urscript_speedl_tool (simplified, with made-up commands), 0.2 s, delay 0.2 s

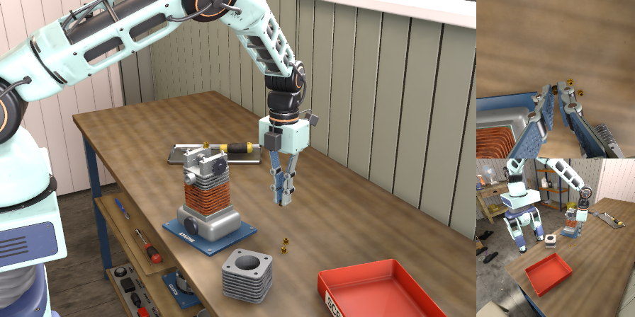R 86 575 1069, -1 100 0, 78 0 -63, 9. Base. Camera 680, -1 41 91, 100 3 0

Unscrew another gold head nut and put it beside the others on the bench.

speedl(in_tool([0.015, 0.011, 0.130, 0.01, -0.02, 0.33]), a=5)
rq_move(255)
set_base([0.000, 0.000, 0.00])
